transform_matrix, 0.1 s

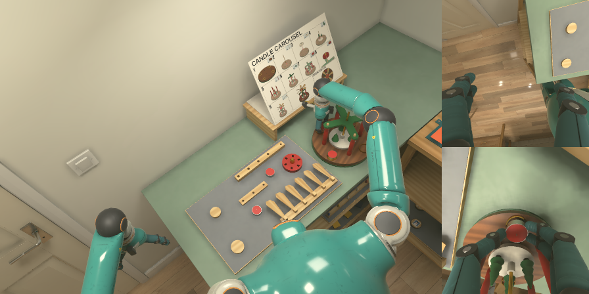R 579 -399 63, -5 -4 -100, 68 -73 0, 30, tips 0 -23 146, 12 24 147, -12 24 148. L 270 418 314, 1 1 -100, 0 -100 -1, 126, tips 0 75 145, 12 -74 147, -12 -74 147. Base. Camera -160 193 1286, 56 -11 -82, -38 -92 -14
right matrix: 0.731 0.680 -0.053 0.579 0.679 -0.733 -0.044 -0.399 -0.068 -0.004 -0.998 0.063; gripper: 0.030; thumb: 0.000 -0.023 0.146; index: 0.012 0.024 0.147; middle: -0.012 0.024 0.148
left matrix: 1.000 0.000 0.006 0.270 0.000 -1.000 0.007 0.418 0.006 -0.007 -1.000 0.314; gripper: 0.126; thumb: 0.000 0.075 0.145; index: 0.012 -0.074 0.147; middle: -0.012 -0.074 0.147
base: 0.000 0.000 0.000

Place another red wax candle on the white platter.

right matrix: 0.730 0.682 -0.049 0.579 0.681 -0.731 -0.047 -0.400 -0.068 0.001 -0.998 0.060; gripper: 0.016; thumb: 0.000 -0.015 0.144; index: 0.012 0.017 0.145; middle: -0.012 0.018 0.146
left matrix: 1.000 0.000 0.007 0.270 0.000 -1.000 0.007 0.418 0.007 -0.007 -1.000 0.314
